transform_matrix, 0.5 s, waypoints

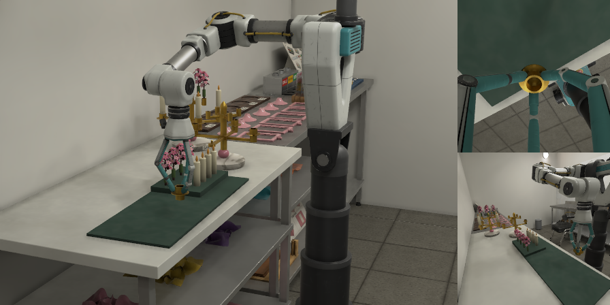R 398 118 114, 0 0 -100, -87 -50 0, 23, tips 0 -17 199, 16 9 199, -16 9 199. Base. Camera -466 1800 728, 38 -89 -26, -92 -39 0
matrix: 0.501 -0.866 0.005 0.398 -0.866 -0.501 0.000 0.118 0.002 -0.004 -1.000 0.114; gripper: 0.023; thumb: 0.000 -0.017 0.199; index: 0.016 0.009 0.199; middle: -0.016 0.009 0.199
base: 0.000 0.000 0.000

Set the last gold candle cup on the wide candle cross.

matrix: 0.501 -0.866 0.001 0.447 -0.866 -0.501 -0.002 -0.073 0.002 0.000 -1.000 0.173; gripper: 0.009; thumb: 0.000 -0.008 0.196; index: 0.002 0.002 0.194; middle: -0.003 0.002 0.194
